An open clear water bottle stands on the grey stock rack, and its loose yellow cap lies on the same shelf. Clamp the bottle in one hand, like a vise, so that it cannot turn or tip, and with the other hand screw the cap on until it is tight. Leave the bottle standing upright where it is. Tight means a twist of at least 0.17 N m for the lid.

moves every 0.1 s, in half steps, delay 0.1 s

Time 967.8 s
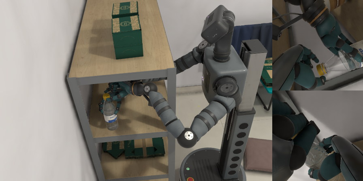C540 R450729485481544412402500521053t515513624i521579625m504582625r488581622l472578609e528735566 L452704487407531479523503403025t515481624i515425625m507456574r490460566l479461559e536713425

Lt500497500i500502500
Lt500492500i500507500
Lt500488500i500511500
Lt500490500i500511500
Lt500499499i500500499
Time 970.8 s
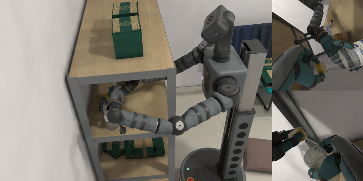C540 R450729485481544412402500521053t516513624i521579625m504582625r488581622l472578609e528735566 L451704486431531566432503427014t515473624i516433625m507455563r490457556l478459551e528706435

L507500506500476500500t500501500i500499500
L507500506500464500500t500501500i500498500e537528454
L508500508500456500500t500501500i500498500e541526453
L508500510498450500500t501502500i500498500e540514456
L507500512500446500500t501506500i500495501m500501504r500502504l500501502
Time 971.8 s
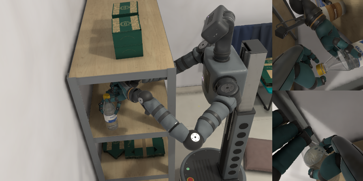C540 R450729485481544412402500521053t515513624i521579625m504582625r488581622l472578609e528735566 L452704487405531497504502400025t516481624i515426626m507456572r490460564l479461557e540710420

L500496506502468500500r500500502l500500502
hold
Ll500500502
hold
hold
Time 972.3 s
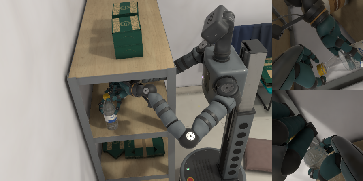C540 R450729485481544412402500521053t515513624i521579625m504582625r488581622l472578609e528735566 L452704487406531484518503402025t515481624i515426626m507456574r490460566l478461559e538712423

Lm499500501
Ri500488498m500492499r499497500
L500500500
hold
hold
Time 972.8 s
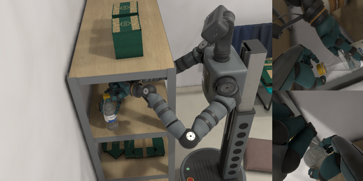C540 R450729485481544412402500521053t515513624i521579625m504582625r487582622l472578609e528735566 L451704487406531484518503402025t515481624i515426626m506456574r490460566l478461560e538712423

hold
Lt500495500i500506500
Lt499489500i500512500
Lt499488500i500509500
Lt500497500i500507499
Lt501494498i501511497m500500499l501500499
Lt502485495i503519494m501500497r500500497l501500497
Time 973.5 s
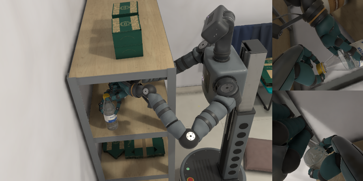C540 R450729485481544412402500521053t515513624i521579625m504583625r487582622l472578609e528735566 L451704487406531484518503402016t515475625i515433626m506456574r490460566l478461560e538712423

Lt502475492i504526491
Li504525491m500500497r500500497l501500497
L504500501500504500500t502475492m500500497r500500497l500500498
L504500499500516500500i504525491m500500497r500500497l500500498
L503500497500528500500m500500497r500500497l500500498
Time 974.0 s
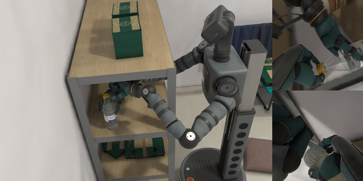C540 R450729485481544412402500521053t515513624i521579625m504582625r487582622l472578609e528735566 L451704487406531487515503401014t515474624i515435626m507456570r490460561l479461555e539711421

L504500493500536500500e515486481
L502500492500540500500m500500497r500499497l500499498e508504494
L500500492500542500500e495522511
L500500494500544500500i505526490m500500497l500499498e483528525
L501500494500548500500t503477493r499499499
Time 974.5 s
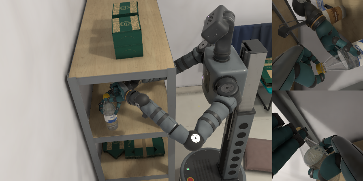C540 R450729485481544412402500521053t516513624i521579625m504582625r487582622l472578609e528735566 L451704486407531520480503402013t515473624i515434626m507456565r491459557l479460552e540712421

L501500496500548500500
L499502496498548501500m500499499r499499499l500499499
L499502496498548501500
L499502498500542500500
Rt498525495m501492499r501496499 L500502500498532500500t500479493r500499500
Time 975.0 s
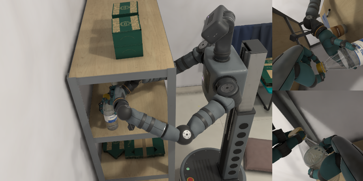C540 R450729485480544412402499522053t516513624i521579625m504582625r487581622l472578609e528735566 L451704485425530558440504420013t517472624i517433626m507455563r490458556l478458551e530709432

L504500501498518500500
hold
hold
hold
Lt500489498i500515496
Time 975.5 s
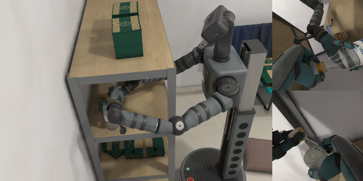C540 R450729485480544412402500522053t516513624i521579625m505582625r487581621l472578609e528736566 L451704485431531566432504427013t517472623i517433626m507455563r490457556l478458551e527706436

Lt500501500i500501500
Li501499500
Lt500502500i501499500
Lt500502500i501499499
Lt500503500i500499499
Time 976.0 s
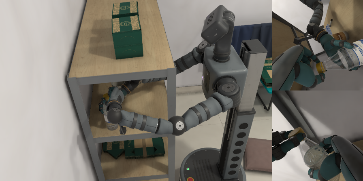C540 R450729485480544412402500522053t515513624i521579625m505582625r487581621l472578609e528735566 L451704485432531566432504427017t517474624i517430627m507455563r490457556l478458551e527706436

Lt500509500i500491499m500501504r500501502l500501503
Lt499510500i499490499m500501507r500502506
Lt499507501i498494500m500501507l501502506
Li498499500m500500506
L508498500i499501500r500500502l500500503
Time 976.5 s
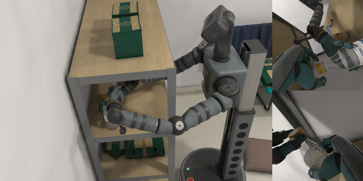C540 R450729485481544412402500521053t515513624i521579625m505582625r487581621l472578609e528735566 L451704485432531566431504427031t516485624i516420626m507457570r490459562l478460556e527706436

L515498491m500500503r500500502l500500502
L521498483i500501500r500500502
L527498474r500500502
L529498468r500500502l501500501
L526498461
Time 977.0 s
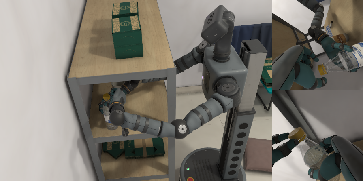C540 R450729485481544412402500521053t515513624i521579625m505582625r487581621l472578609e528735566 L455704480432531566431504427031t515485625i515422626m507457574r490460565l478461559e531708430

R501492502 L523496458
R501482502 L514496460
R500476506 L508498467
R498474516t502525495i500489499r501496500 L506498477
R492478533 L504498483
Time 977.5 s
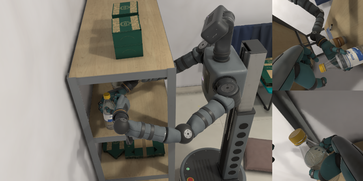C540 R449726486481544412402500521053t513513624i521579625m505582625r487582622l472578609e527734567 L458703469432531566431504427031t515485625i515422626m507457574r490460566l479461559e534708427

R484484547500498500500 L501498488
R479488557500496500500t503525496 L501498494
R476490564
R475492568500498502500
R475494568t504525495m499491498
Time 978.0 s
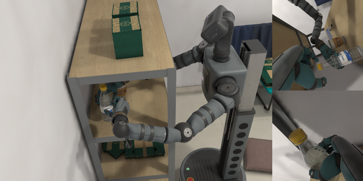C540 R443723500483544412402500519053t513513624i521579625m505583625r488582622l472578609e526730576 L458703467432531566431504428031t515485625i515422626m507457574r490460566l479461559e533706427

R475496568500498500500
R475498568500496500500
R475498568
R475498568500498500500
R478502563
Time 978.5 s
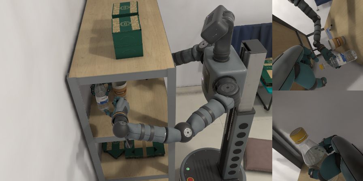C540 R436723518485544411401500517053t515513624i521580625m504583625r488582622l472578609e526726582 L458703467432531566431504427031t515485625i515422626m507457574r490460566l479461559e533706427

R480502555500498500500
R484504546
R489502536
R494504525
R498506516
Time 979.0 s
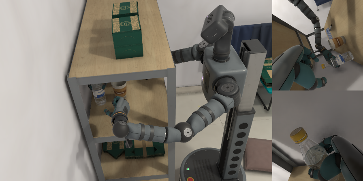C540 R430725531486544411401500515053t515514624i521580625m504583625r488582622l472578609e525723583 L458703467432531566431504427031t515485625i515422626m507457574r490460566l479461559e533706427

R500510508500498500500
R503512503
R504510501
R504508501
R502504499
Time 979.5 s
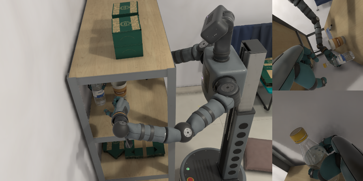C540 R430728533487544411401500514053t515514624i521580625m504583625r488582622l472578609e525724582 L458703467432531566431504427031t515485625i515422626m507457574r490460566l479461559e533706427

R504502493
R504502491
hold
hold
hold
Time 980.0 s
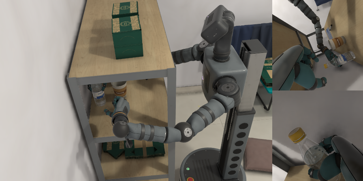C540 R430729532487544411401500514053t516514624i521580625m504582625r488582622l472578609e525724582 L458703467432531566431504427031t515485625i515422626m507457574r490460566l479461559e533706427

hold
hold
L506500501
hold
hold
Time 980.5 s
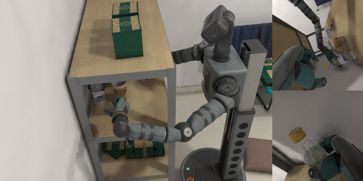C540 R430729532487544411401500514053t516514624i521580625m504582625r488582622l472578609e525724582 L458703467432531566431503427031t515485625i515422626m507457574r490460566l479461559e533706427

hold
R504498501500500500500
hold
hold
hold
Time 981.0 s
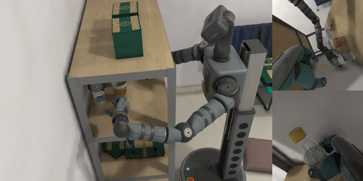C540 R430729532487544411401499514053t516514624i521580625m504582625r488582622l472578609e525724582 L458703467432531566431504427031t515485625i515422626m507457574r490460566l479461559e533706427

Rt500515498i499492499m501495499r500498500
Rt500503500i500499500m500499500r500499500
Rt500499500i500501500m500501500r500501500l500501500
Rt500499500i500502500m499502500r500502500l500502500
Rt500499500i500502500m500502500r500503500l500503500
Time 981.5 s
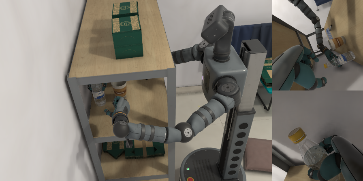C540 R430729532487544411401500514057t516511624i521581625m504584625r488583622l472579609e525724582 L458703467432531566431504427031t515485625i515422626m507457574r490460566l479461559e533706427

Rt500499500i500502500m500502500r500503500l500503500
Rt500493500i500507500m500507500r500507500l500510500
Rt500488500i500512500m500512500r500511500l500512498
R504498499t499489500i500512500m500511500r500510500l501510497
Ri500507500m500505500l500507497
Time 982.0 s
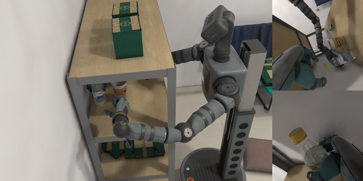C540 R430729531487544411401500514077t516501624i521592625m504594625r488593622l473590609e525724582 L458703467432531566431504427031t515485625i515422626m507457574r490460566l479461559e533706427

hold
Rm500499500
R503498505
R505494514
R508488525
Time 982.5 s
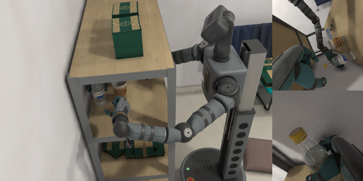C540 R430729532487544411401500514085t515497624i521596625m504596625r488597622l473595607e525724582 L458703467432531566431504427031t515485625i515422626m507457574r490460566l479461559e533707427

R510482535
R512478542
R514472549
R516470550
R518470550
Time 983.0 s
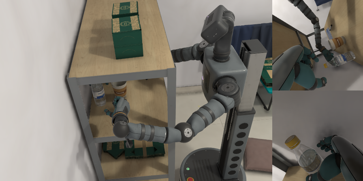C540 R432723543487544411401500515085t515497624i521596625m504596625r488597622l473595607e527722589 L458703467432531566431504427031t515485625i515422626m507457574r490460566l479461559e533707427

R521472549
R521472540
R519478532
R518480525
R515486520
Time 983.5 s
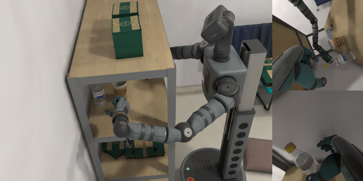C540 R436717553487544411401500515085t515497624i521596625m504596625r488597622l473595607e530720594 L458703467432531566431504427031t515485625i515422626m507457574r490460566l479461559e533706427

R511490513
R509492506
hold
R504498501
hold
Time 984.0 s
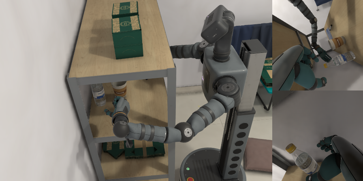C540 R438714557487544411401500514085t515497624i521596625m504596625r488597622l473595607e531720597 L458703467432531566431504427031t515485625i515422626m507457574r490460566l479461559e533706427

hold
hold
hold
hold
hold
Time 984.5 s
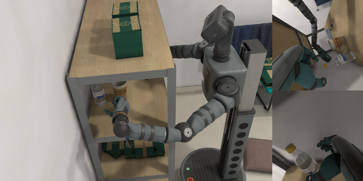C540 R438714557487544411401500514085t515497624i521596625m504596625r488597622l473595607e531720597 L458703467432531566431504427031t515485625i515422626m507457574r490460566l479461559e533706427

hold
hold
hold
hold
hold
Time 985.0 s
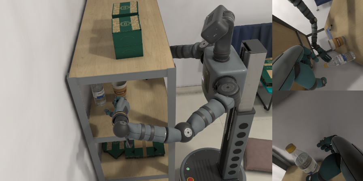C540 R438714557487544411401500514085t515497624i521596625m504596625r488597622l473595607e531720597 L458703467432531566431504427031t515485625i515422626m507457574r490460566l479461559e533706427

done
